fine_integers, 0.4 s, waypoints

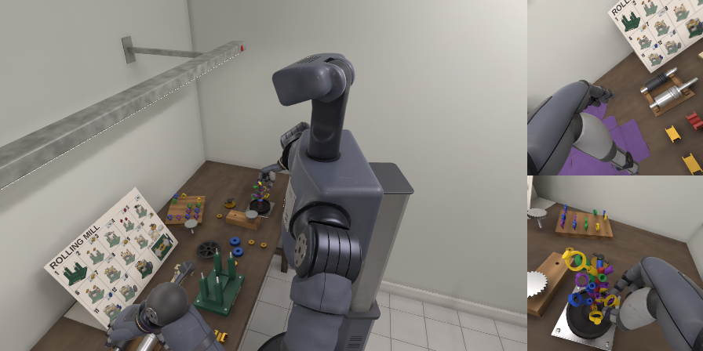R 181 -595 110, 22 34 -91, 91 -40 8, 8, tips 15 29 125, 16 62 126, 6 44 66, -10 41 59, -22 41 53. L 455 239 289, 0 0 -100, -95 30 0, 96, tips 15 12 123, 21 -106 124, 4 -106 125, -13 -107 122, -28 -104 102. Base. Camera 190 622 981, -1 -84 -55, -100 0 1
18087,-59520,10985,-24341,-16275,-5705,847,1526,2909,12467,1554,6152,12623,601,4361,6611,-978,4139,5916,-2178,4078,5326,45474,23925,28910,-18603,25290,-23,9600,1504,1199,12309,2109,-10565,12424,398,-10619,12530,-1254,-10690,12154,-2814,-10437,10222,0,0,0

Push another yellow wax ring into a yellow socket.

18105,-59498,10971,-24338,-16275,-5702,1325,1509,2516,12400,1538,6521,12558,594,4358,6594,-983,4152,5907,-2155,4080,5315,45497,23936,28898,-18605,25293,-22,9600,1504,1199,12309,2109,-10565,12424,398,-10619,12530,-1254,-10690,12154,-2814,-10437,10222,-7,-3,0
